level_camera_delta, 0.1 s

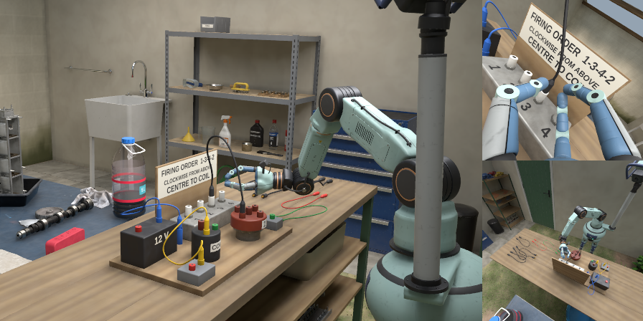R -24 486 1704, -100 2 0, 0 -10 100, 19, tips 0 -34 147, 9 5 147, -8 4 146. Base. Camera 1491, 1 24 97, 100 -3 0

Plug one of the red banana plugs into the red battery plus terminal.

R500501501500500500499t500500500i499500500m500500500 B505485501
